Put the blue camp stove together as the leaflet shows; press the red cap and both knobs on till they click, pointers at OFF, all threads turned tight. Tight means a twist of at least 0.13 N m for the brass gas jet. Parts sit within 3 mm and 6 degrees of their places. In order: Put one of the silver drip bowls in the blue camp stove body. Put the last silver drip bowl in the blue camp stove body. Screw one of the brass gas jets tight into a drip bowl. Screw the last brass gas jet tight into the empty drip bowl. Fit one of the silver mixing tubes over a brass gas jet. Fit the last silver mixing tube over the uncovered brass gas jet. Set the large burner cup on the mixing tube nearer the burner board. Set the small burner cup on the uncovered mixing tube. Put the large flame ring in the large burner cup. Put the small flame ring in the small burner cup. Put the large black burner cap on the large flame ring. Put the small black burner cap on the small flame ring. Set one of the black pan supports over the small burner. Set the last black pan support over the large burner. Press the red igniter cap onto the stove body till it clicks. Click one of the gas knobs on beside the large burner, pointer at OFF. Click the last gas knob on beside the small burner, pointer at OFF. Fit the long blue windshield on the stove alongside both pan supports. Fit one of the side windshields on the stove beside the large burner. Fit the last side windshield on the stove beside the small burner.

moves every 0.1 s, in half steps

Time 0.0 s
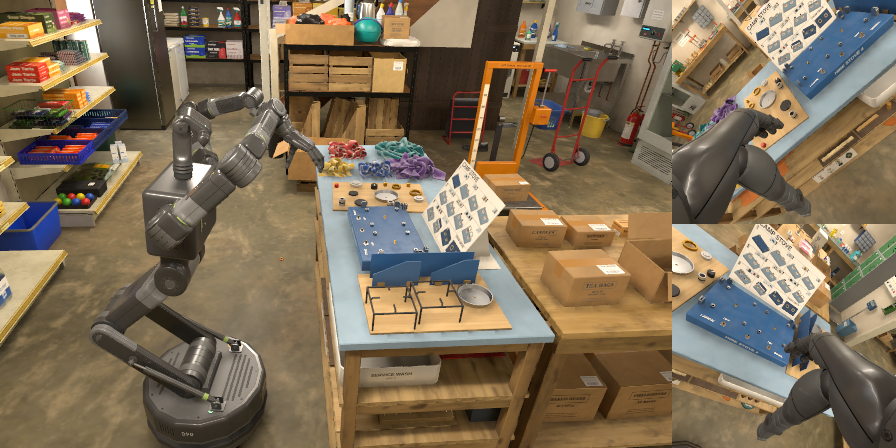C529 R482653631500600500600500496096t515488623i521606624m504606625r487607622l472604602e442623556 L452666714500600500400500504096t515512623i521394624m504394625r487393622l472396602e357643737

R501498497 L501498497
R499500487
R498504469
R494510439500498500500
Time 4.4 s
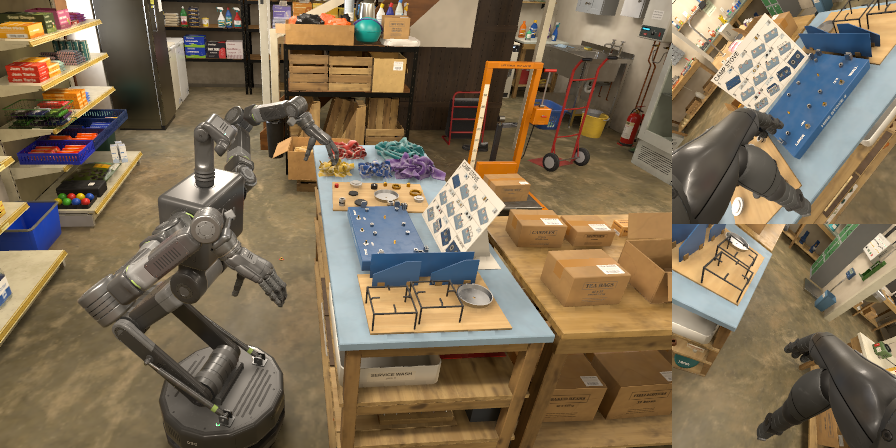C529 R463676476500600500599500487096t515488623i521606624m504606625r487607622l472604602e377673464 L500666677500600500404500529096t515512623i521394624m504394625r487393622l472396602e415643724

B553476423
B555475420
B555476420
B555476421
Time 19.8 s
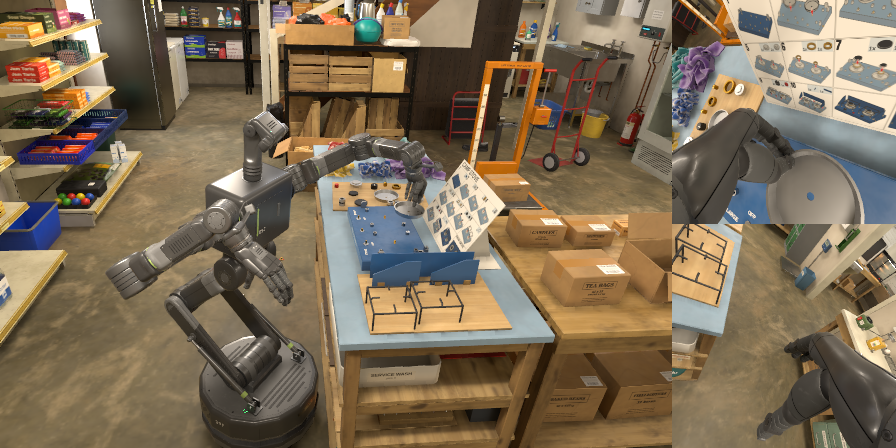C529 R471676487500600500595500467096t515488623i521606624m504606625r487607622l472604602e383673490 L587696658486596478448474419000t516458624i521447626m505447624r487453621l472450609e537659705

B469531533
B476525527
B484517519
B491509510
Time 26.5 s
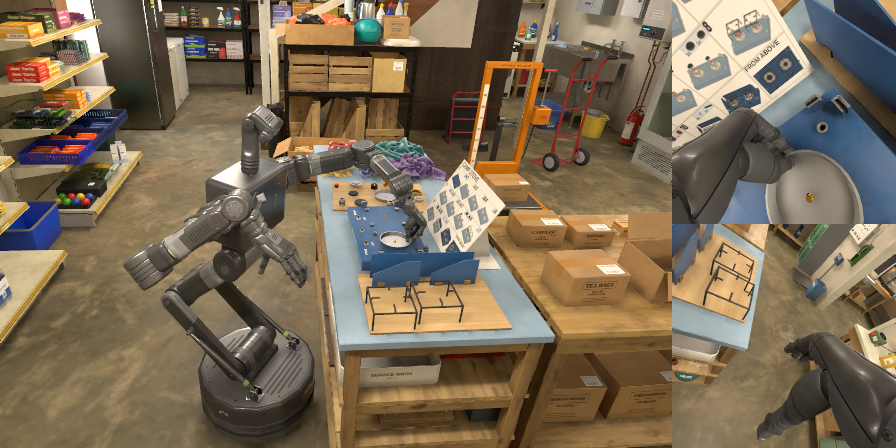C529 R477676502500600500597500474096t515488623i521606624m504606625r487607622l472604602e390673502 L582720625475597495404475493000t516458624i521447626m504447625r488452621l472450609e539665700

hold
hold
Li497526486m501507496r500502499
Lt500481492i498515493m501504498r500501500
Lt500498500i500501500m500501500r500501500
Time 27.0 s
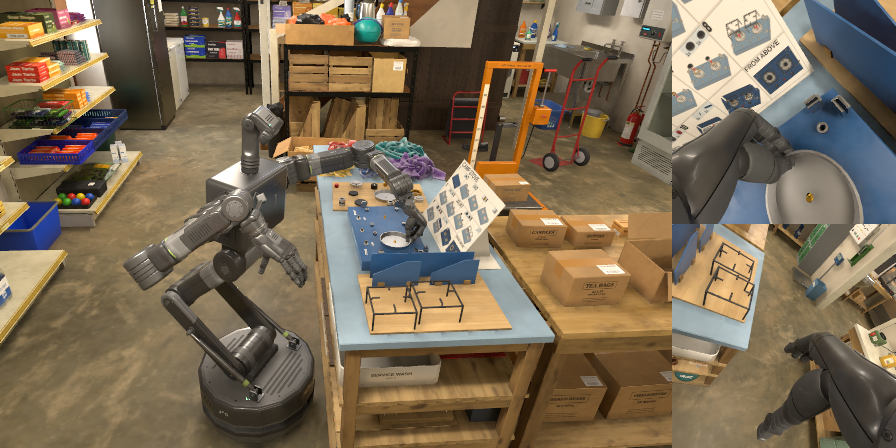C529 R477676502500600500597500474096t515488623i521606624m504606625r487607622l472604602e390673502 L582720625475597495404475493000t515458624i521447626m504447625r488452622l472450609e539665700

Lt500501500i501499500m500499500r500499500l500499500
Lt501501500i502498500m499498500r500498500l500498500
Lt500501499i501498499m500498499r500497500l500497500
Lt500502499i500498500m500497500r500497500l500496500
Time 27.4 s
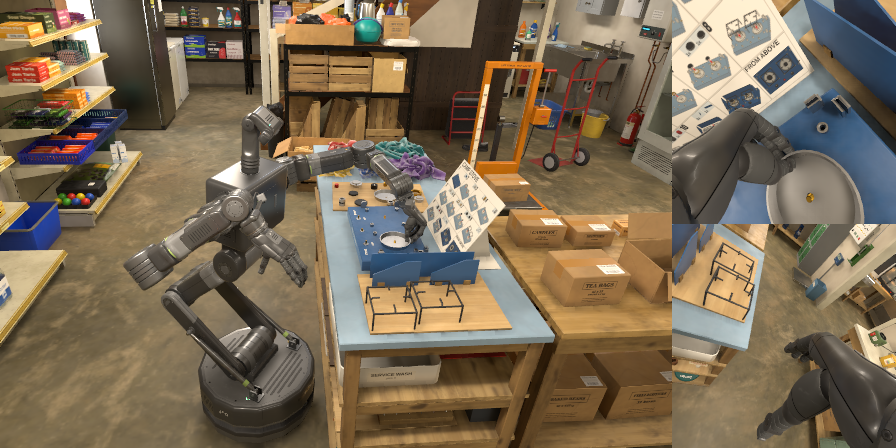C529 R477676502500600500597500474096t515488623i521606624m504606625r487607622l472604602e390673502 L582720625475597495404475493001t516461625i521445626m504445625r488450622l472448609e539665700

Lt500508499i500492499m500492500r500490500l500489500
Li499491500m500494501r500492500l500491500
Lt499505501i499491500r500492500
Li500493500r500495500l500496500
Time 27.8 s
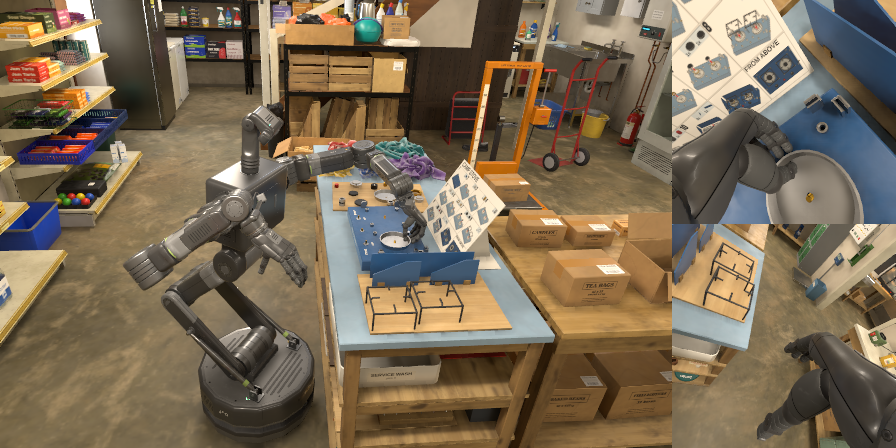C529 R477676502500600500597500474096t515488623i521606624m504606625r487607622l472604602e390673502 L582720625475597495404475493014t515468624i521438625m504439625r488441622l472438609e539665700

Li500495500
hold
Li500498501
Li500499501
L499496503
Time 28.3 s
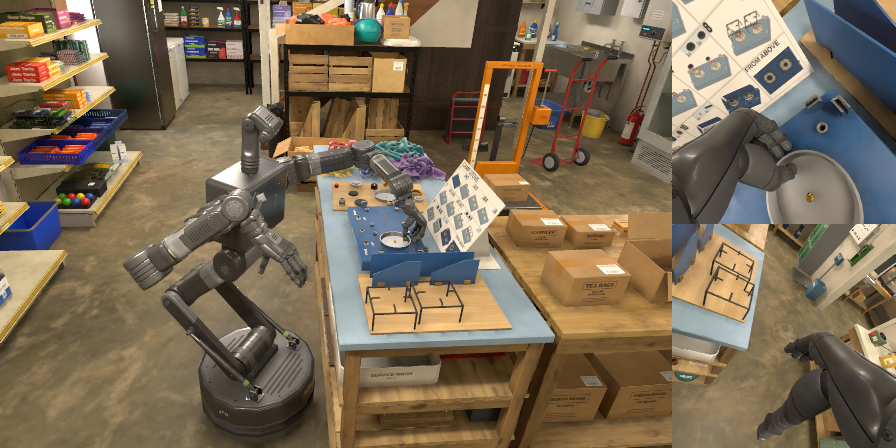C529 R477676502500600500597500474096t515488623i521606624m504606625r487607622l472604602e390673502 L582720625475597495404475493016t515468625i521436625m504439625r488438622l472436609e539665700

L499490503i500499501
L499480503i501500501
L499470503i500502501
L498464513t500503500i500501500m500497500r500497500l501497500
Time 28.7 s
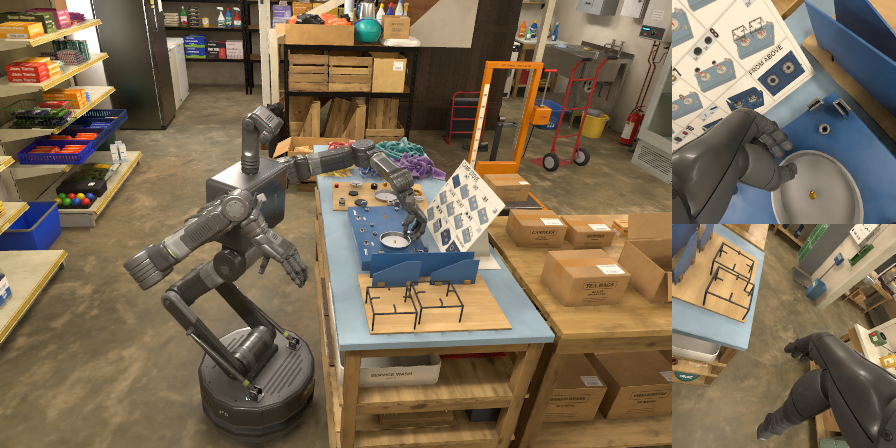C529 R477676502500600500597500474096t515488623i521606624m504606625r487607622l472604602e390673502 L582716625475597495404475493016t515468625i521436626m504438625r488438622l472436609e539664700

L498458532
L500462563l500498500
L502474597
L503486622502500499500e464506596
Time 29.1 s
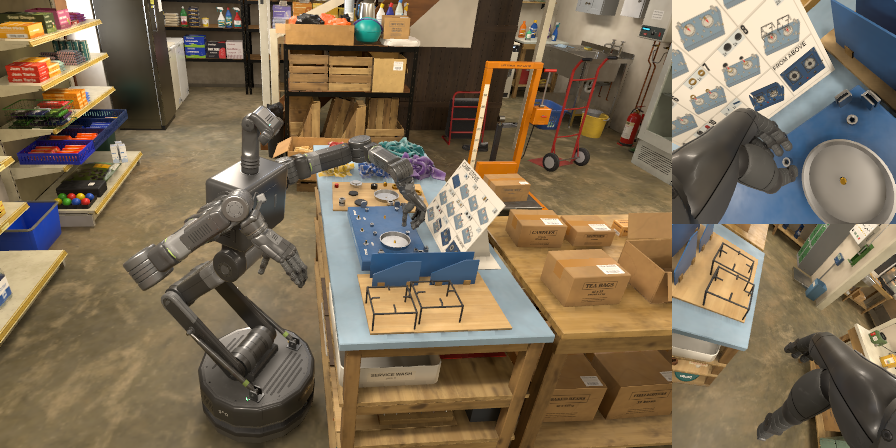C529 R477676502500600500597500474096t515488623i521606624m504606625r487607622l472604602e390673502 L582710639475597495404475493020t514471625i521436626m504436625r488435622l472433609e536663709

L503492633e454508598
L503494633e450512595
L503496633501498502500e447520590
L503494633e447520578
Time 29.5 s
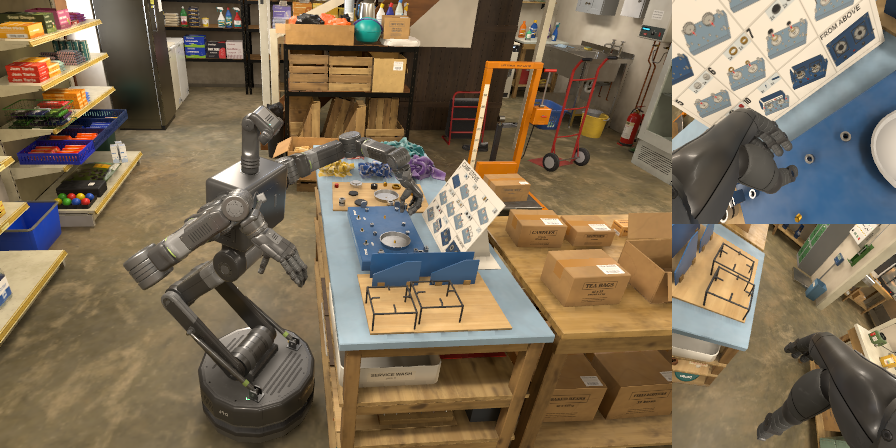C529 R477676502500600500597500474096t515488623i521606624m504606625r487607622l472604602e390673502 L583709665475597495404475492020t514471625i521436626m504436625r488435622l472433609e527666728

L503494633e445522572
L503494633503500501500e444524566
L503494633e443520557
L504494631
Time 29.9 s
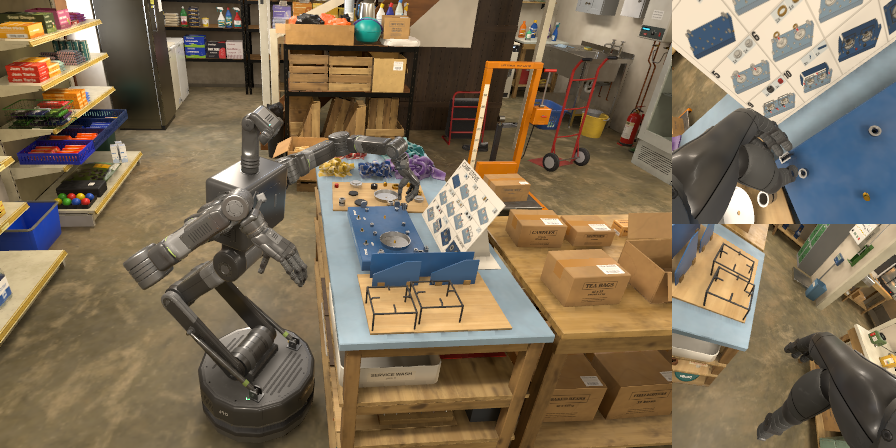C529 R477676502500600500597500474096t515488623i521606624m504606625r487607622l472604602e390673502 L584708692475597496404475492020t514471625i521436626m504436625r488435622l472433609e515670742

L504494631501498502500
L504496631
L504496631
L504500631502500499500
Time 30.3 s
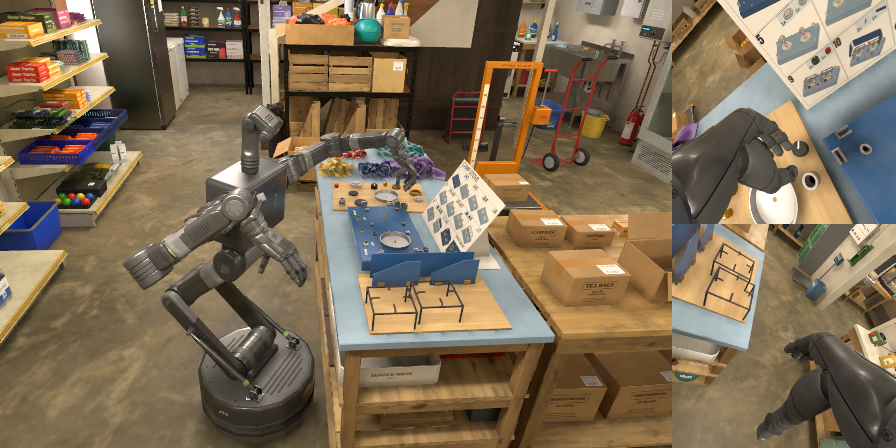C529 R477676502500600500597500474096t515488623i521606624m504606625r487607622l472604602e390673502 L585708718474597496404474491020t514471625i521436626m504436625r488435622l472433609e506674749

L504510631
L504526619503500501500
L503548598
L502558569
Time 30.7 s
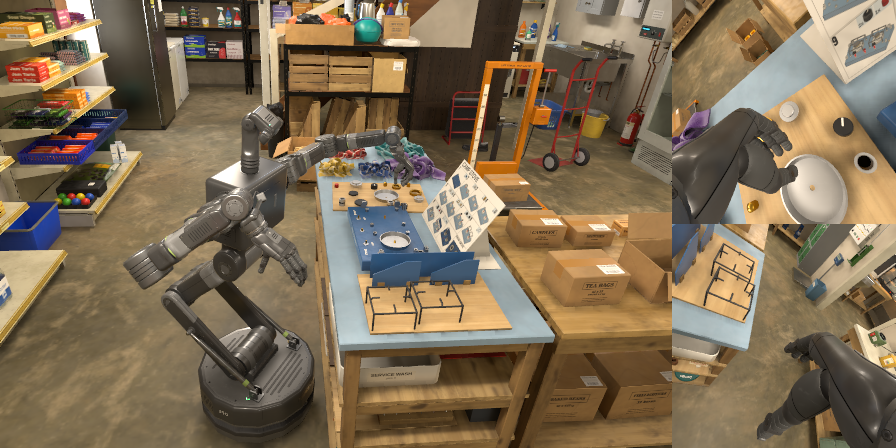C529 R476676503500600500597500474096t515488623i521606624m504606625r487607622l472604602e389673502 L585714740474596497404474491020t514471625i521436626m504436625r488435622l472433609e500677753

L500552535502498499500
L500534512
hold
hold
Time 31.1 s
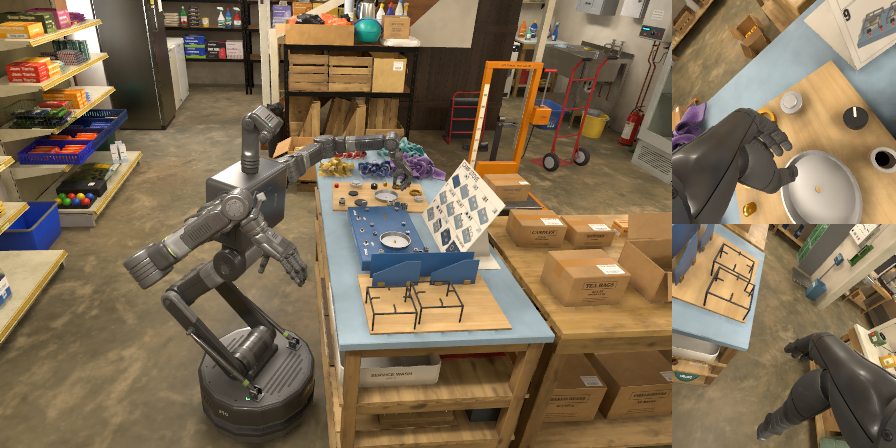C529 R476676503500600500597500474096t515488623i521606624m504606625r487607622l472604602e390673502 L585721743474597497404474490020t514471625i521436626m504436625r488435622l472433609e498679754

hold
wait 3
L500500496
L501500495
hold
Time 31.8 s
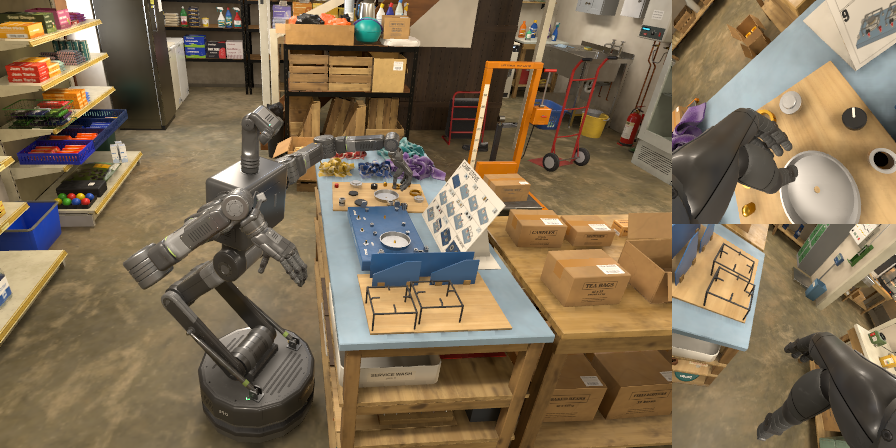C529 R476676503500600500597500474096t515488623i521606624m504606625r487607622l472604602e390673502 L585721743474597497404474490020t514471625i521436626m504436625r488435622l472433609e498679754

L501498497
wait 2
L499508498
L496518498
L496528498
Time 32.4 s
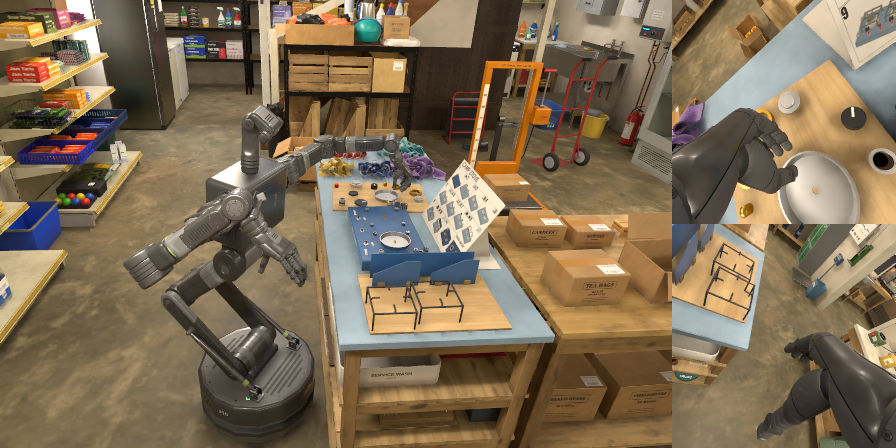C529 R476676503500600500597500474096t515488623i521606624m504606625r487607622l472604602e390673502 L585723742474597497404474490020t514471625i521436626m504436625r488435622l472433609e498679754

L499530498
L500526500
L502516499
L502506499
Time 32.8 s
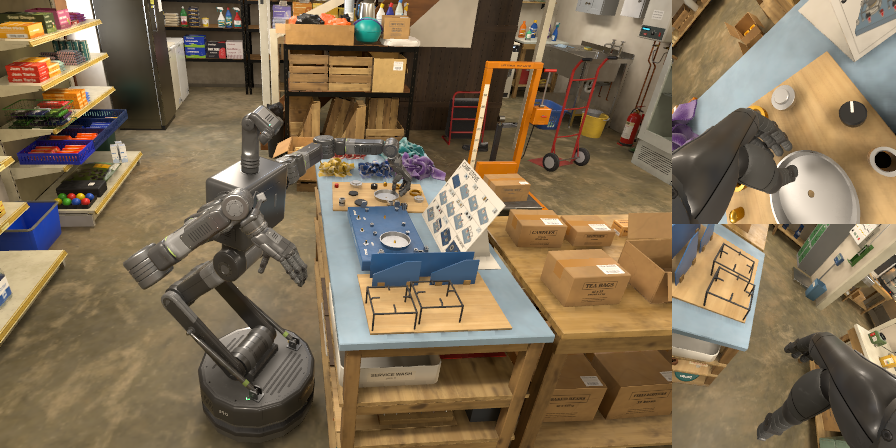C529 R476676503500600500597500474096t515488623i521606624m504606625r487607622l472604602e390673502 L585728742474597497404474490020t514471625i521436626m504436625r488435622l472433609e497679755

hold
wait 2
L499500498
L499502498
L499504498
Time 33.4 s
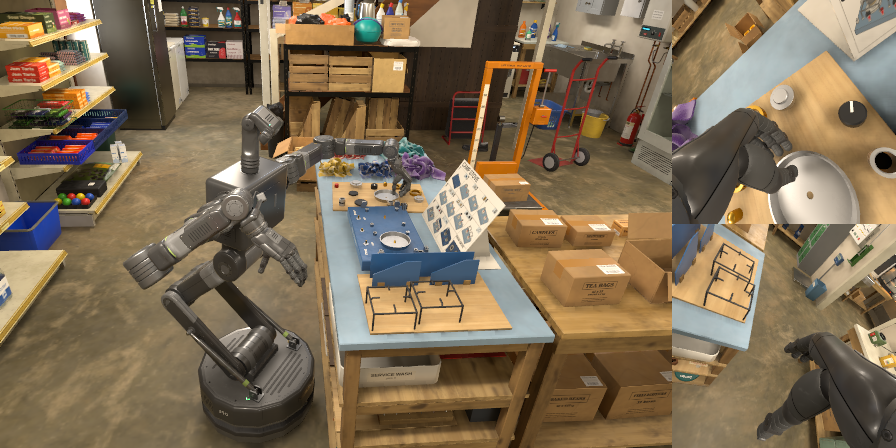C529 R476676503500600500597500474096t515488623i521606624m504606625r487607622l472604602e390673502 L585728742474597497404474490020t514471625i521436626m504436625r488435622l472433609e497679755

L500506500
L500506500
L500504500
L499504498
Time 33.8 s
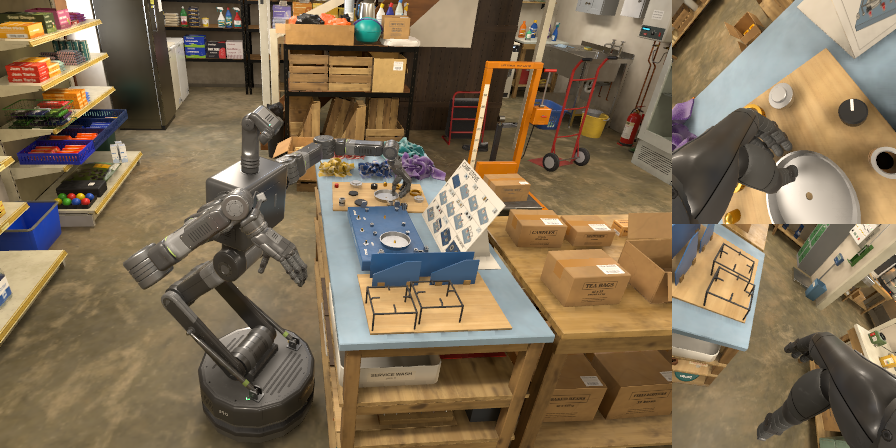C529 R476676503500600500597500474096t515488623i521606624m504606625r487607622l472604602e390673502 L585730742474597497404474490020t514471625i521436626m504436625r488435622l472433609e497679755

L499504498
L499498498
hold
Li500499500
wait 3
Lt500497500i500501500m500501500r500501500l500502500
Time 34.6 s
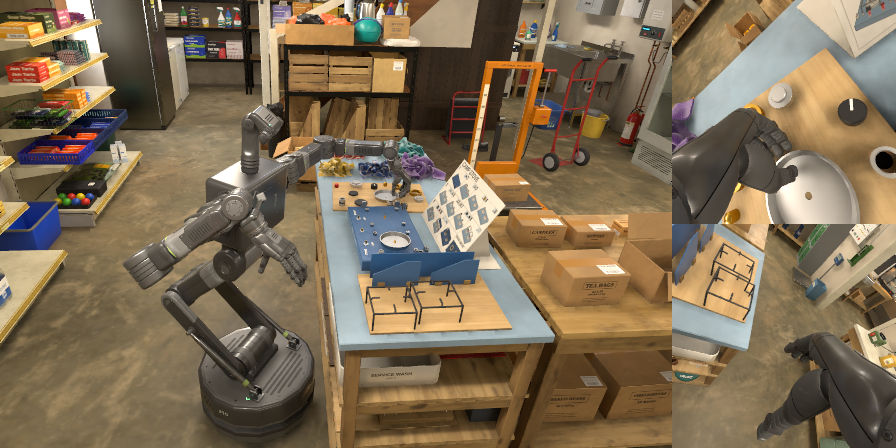C529 R476676503500600500597500474096t515488623i521606624m504606625r487607622l472604602e390673502 L585730742474597497404474490020t515471625i521436625m504436625r488435622l472433609e497679755

L502498499t500494500i500505500m500505500r500505500l500506500
Lt500494500
L500500500t500494500i500505500m500505500r500505500l500506500
Lt500494500i500505500m500505500r500505500l500506500
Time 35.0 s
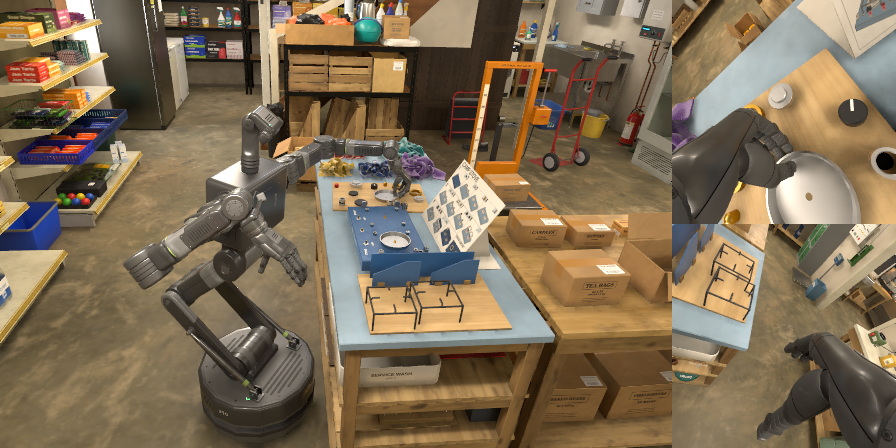C529 R476676503500600500597500474096t515488623i521606624m504606625r487607622l472604602e390673502 L585730742474597497404474490008t515464625i521441626m504441625r488440622l472440609e497679755

L499502498t500494500i500505500m500505500r500505500l500506500
Lt500494500i500506500m500505500r500505500l501506500
Li500506500m500505500r500506500
Lt501492497i500504498m500502499r500506500l500503500
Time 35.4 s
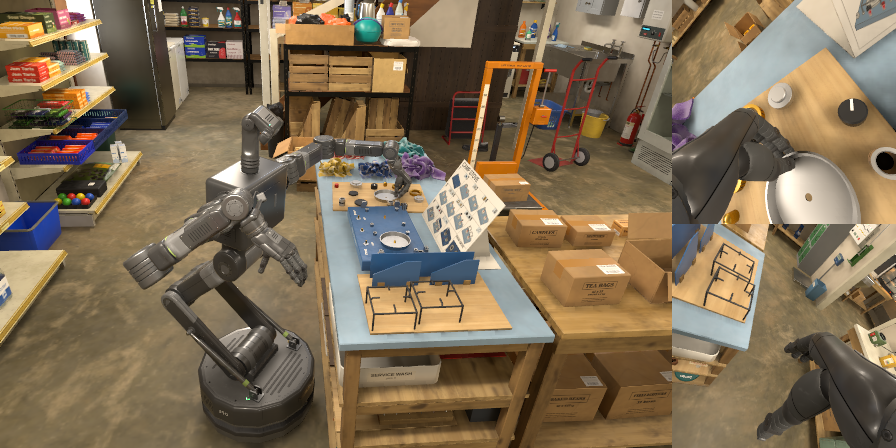C529 R476676503500600500597500474096t515488623i521606624m504606625r487607622l472604602e390673502 L585730742474597497404474490000t515460625i521446626m504446626r487447622l473447609e497679755

Lt503478490i499510495m501505497
Lt505465481i499516491m501508495
Lt505464479i499519490m501510494
Lt505466481i498521490r501506497l501501500
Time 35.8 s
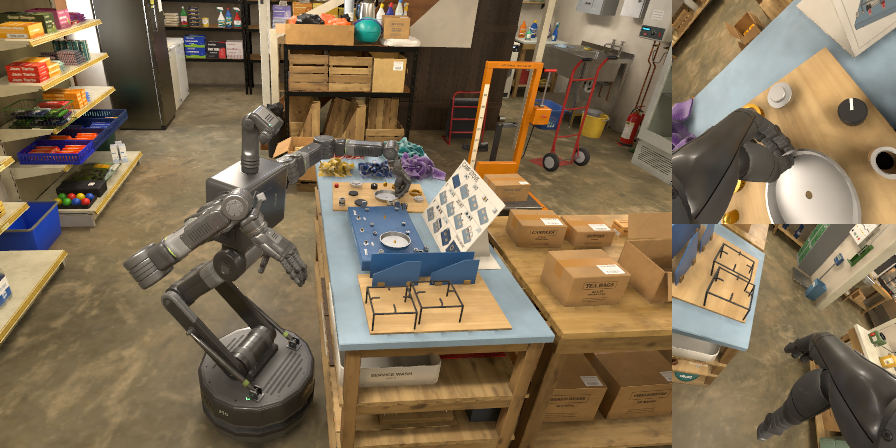C529 R476676503500600500597500474096t515488623i521606624m504606625r487607622l472604602e390673502 L585730742474597497404474490000t515456624i521445625m504446625r487450622l472448609e497679755

L500492500t504467481
L500482500
L500464496
L499440487
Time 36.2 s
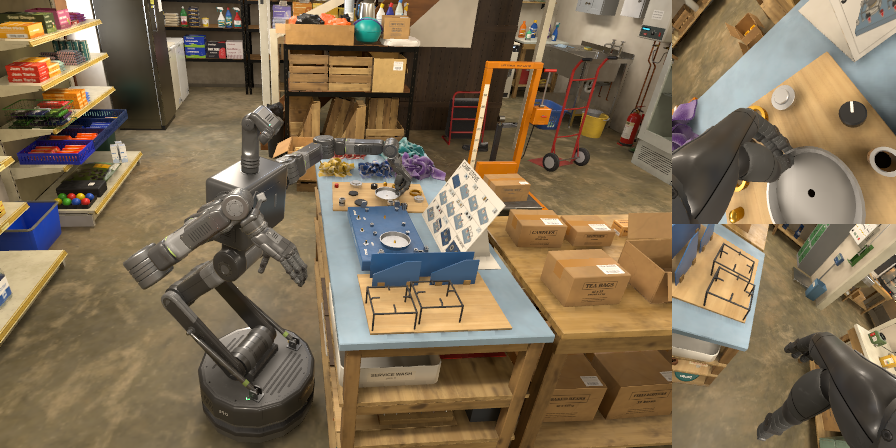C529 R477676503500600500597500474096t515488623i521606624m504606625r487607622l472604602e390673502 L585726742474597497404474489000t515456624i520444626m504446624r488453621l473449609e497679755

L497420467i499523489r500502499
L494414439
L489424408
L487442389r501501500
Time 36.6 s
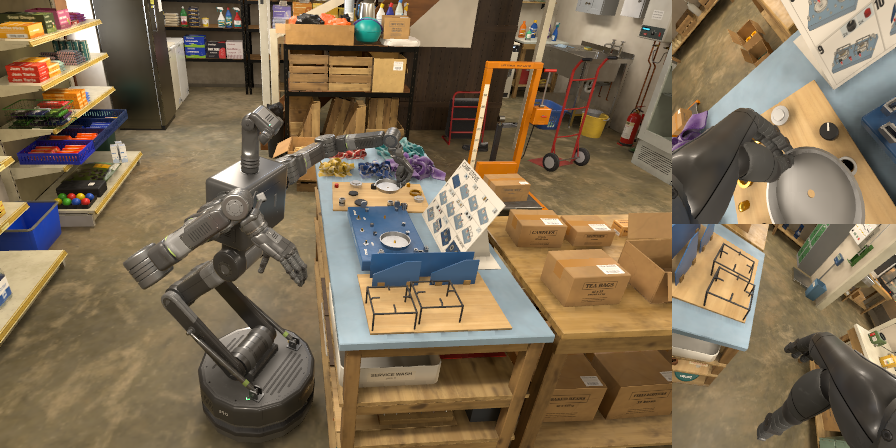C529 R476676503500600500597500474096t515488623i521606624m504606625r487607622l472604602e390673502 L583711729475597497404475490000t515456624i521445626m504446624r487453621l473449609e500677753

L485464378
L486478375
L486488375
L484494377e544482472
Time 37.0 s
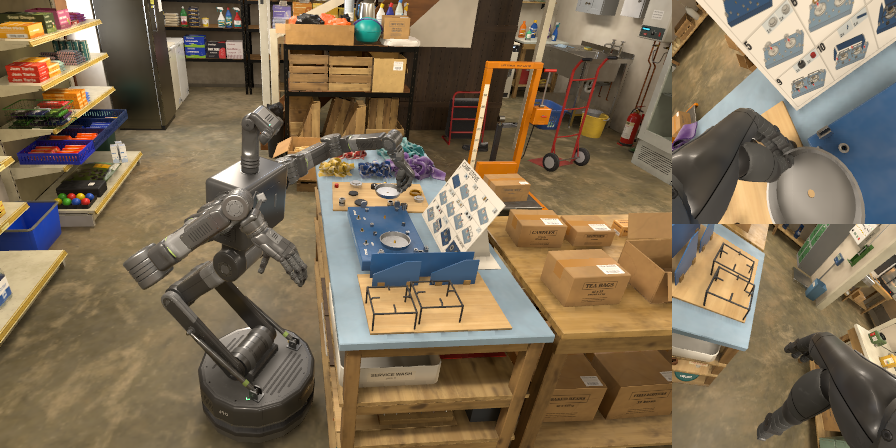C529 R477676502500600500597500474096t515488623i521606624m504606625r487607622l472604602e390673502 L581707705475597498404475489000t515456624i521445626m504446624r488452621l473449609e507675749

L485498374e547480465
L483500375e551480460
L486512383e550484459
L487528401e541490459
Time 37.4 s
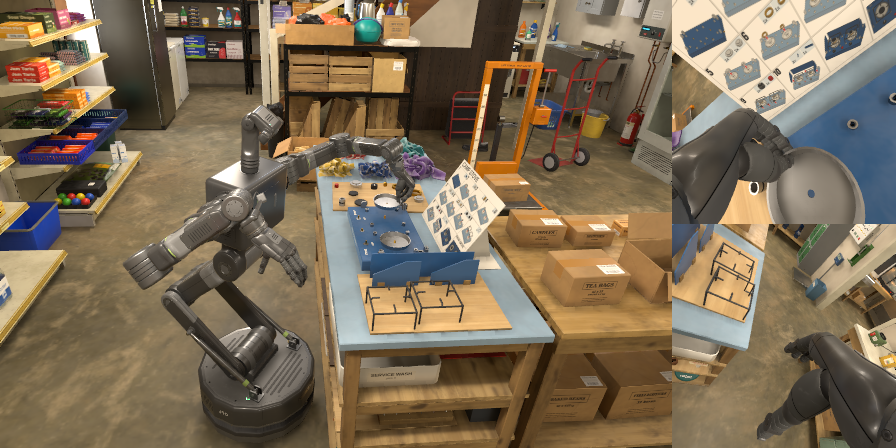C529 R476676502500600500597500474096t515488623i521606624m504606625r487607622l472604602e389673502 L578709681474597498404474489000t515456624i521445626m504446624r488452621l473449609e516671741

L492538428e529496471
L495536464
L497526488
hold
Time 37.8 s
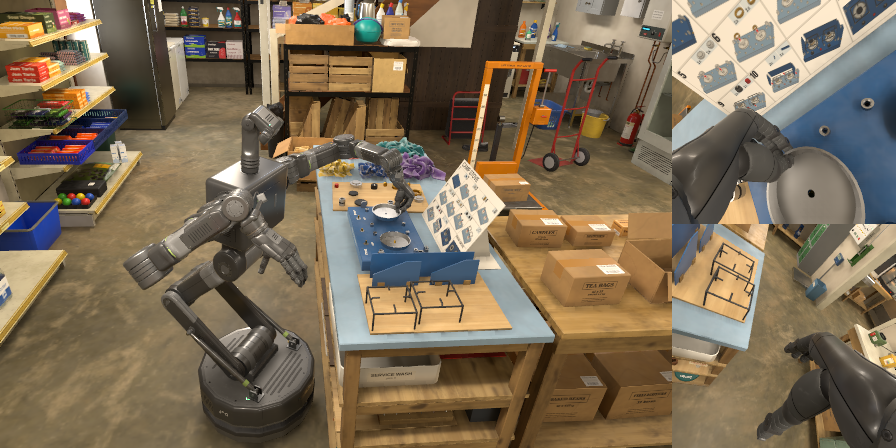C529 R477676502500600500597500474096t515488623i521606624m504606625r487607622l472604602e389673502 L577715673474597498404474489000t515456624i521445626m504446624r488452621l473449609e520671737

hold
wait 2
Lt503468482m501509496r500502499
hold
L499498503
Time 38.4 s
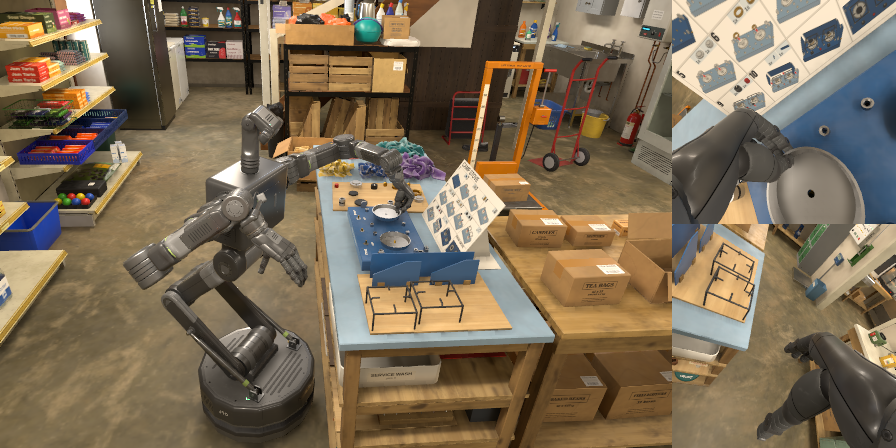C529 R477676502500600500597500474096t515488623i521606624m504606625r487607622l472604602e389673502 L577715673474597497404474490000t515456624i521445626m505446625r488452621l473449609e520671737

hold
hold
hold
L499500503497500499500
L498502508495500499500
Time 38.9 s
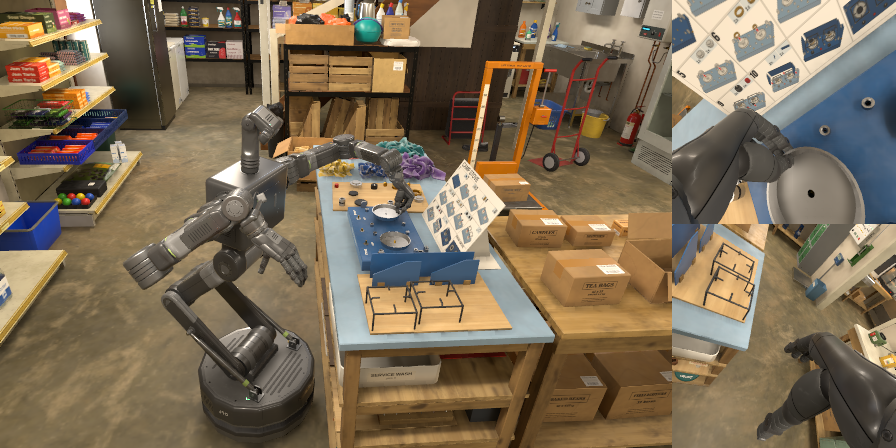C529 R477676502500600500597500474096t515488623i521606624m504606625r487607622l472604602e389673502 L577715674474597497404474490000t515456624i521445626m505446625r488452621l473449609e520672737

L494502513492500498500
hold
L496500505
L498502501
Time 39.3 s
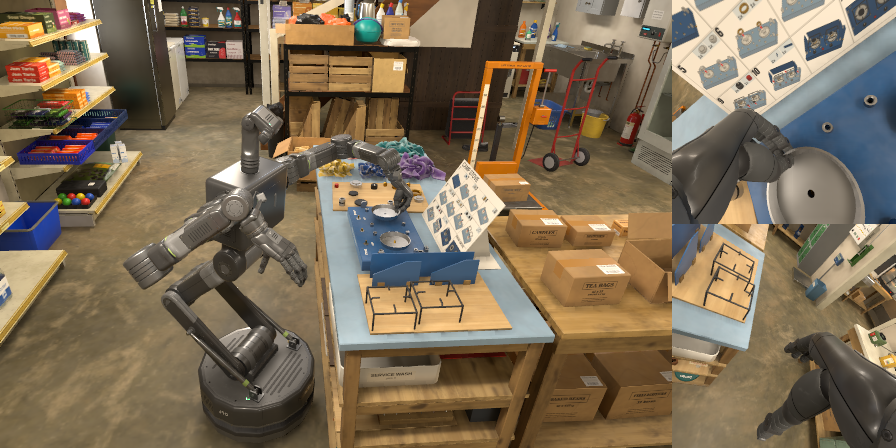C529 R476676502500600500597500474096t515488623i521606624m504606625r487607622l472604602e389673502 L576716675476597493404475491000t515456624i521445626m505446625r488452621l473449609e518673740

L500504500
L500506500
L500506500
L499504503
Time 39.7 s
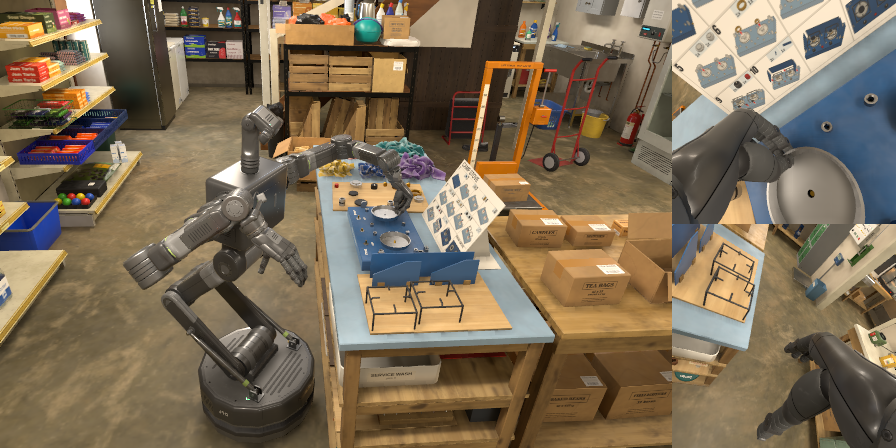C529 R477676502500600500597500474096t515488623i521606624m504606625r487607622l472604602e389673502 L576717675475597493404475491000t515456624i521445626m505446625r488452621l473449609e518673740

L499504503
L498504501
L501504497
L501504497
